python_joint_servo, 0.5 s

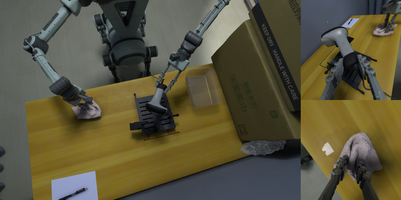R joints 67 54 -49 89 -101 103 -16, 602 -324 37, 11 13 -99, 71 -70 -1, 22. L joints 122 50 -114 107 106 -32 0, 640 64 189, 53 -61 -58, -79 -61 -7, 39. Torso joints 219. Camera 854 -126 886, -22 16 -96, 26 96 10
right.servo_j([1.176, 0.935, -0.850, 1.561, -1.763, 1.795, -0.279])
right.gripper.move(0.022)
left.servo_j([2.131, 0.866, -1.987, 1.859, 1.842, -0.552, 0.001])
left.gripper.move(0.039)
torso.move(0.219)

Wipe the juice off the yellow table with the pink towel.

right.servo_j([1.222, 0.785, -0.900, 1.485, -1.829, 1.785, -0.219])
right.gripper.move(0.013)
left.servo_j([2.129, 0.868, -1.985, 1.858, 1.843, -0.549, -0.003])
left.gripper.move(0.030)
